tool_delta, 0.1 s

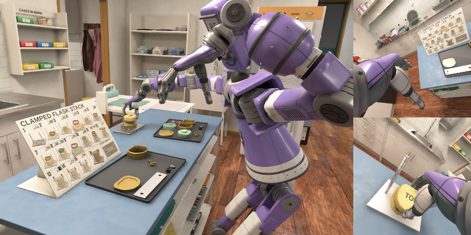R -272 439 1520, 1 100 -1, -94 1 35, 71, tips 15 3 125, 23 89 125, 6 89 125, -10 43 56. L 30 129 623, 0 100 0, 100 0 -1, 96, tips 15 12 123, 21 -106 124, 4 -106 125, -13 -107 122. Base. Camera 536, 1 28 96, 100 -4 0

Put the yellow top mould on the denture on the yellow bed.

R499511503499499500485t502534496i499483499m500483498r500500500 L500501500 B500500500
